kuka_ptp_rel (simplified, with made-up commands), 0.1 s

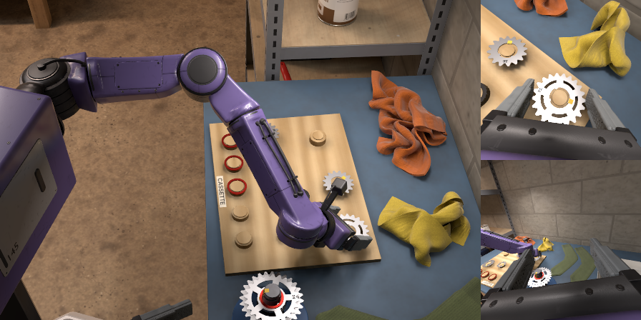R joints 132 88 56 136 -108 -11 -156, 505 -168 356, 73 68 -7, 69 -72 9, 94. L joints 97 25 53 74 33 87 90, 670 294 44, 43 58 -69, 80 -59 0, 87. Torso joints 766. Base. Camera 673 -536 1210, -18 62 -76, 96 28 0

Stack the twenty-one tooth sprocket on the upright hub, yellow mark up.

L: PTP_REL {A1 0.73, A2 0.48, A3 -0.01, A4 0.87, A5 0.01, A6 0.04, A7 -0.43}
L: GRIP(76.7)
